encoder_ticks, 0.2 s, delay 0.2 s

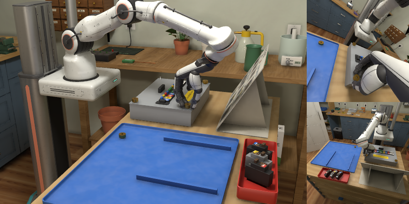R joints 16 59 48 -49 141 135, 632 -159 96, 0 1 -100, -90 43 0, 22, tips 20 44 177, 34 88 178, 8 87 178, -14 60 80, -31 59 72. Torso joints 578. Base. Camera 950 -1406 599, -32 87 -36, 94 34 -2
2228,2714,2597,1496,3656,3580,22,20,44,177,34,88,178,8,87,178,-14,60,80,-31,59,72,578,0,0,2048

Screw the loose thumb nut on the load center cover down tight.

2129,2623,2761,1351,3458,3285,30,20,40,177,33,91,178,8,92,177,-14,59,81,-31,59,73,578,0,0,2048
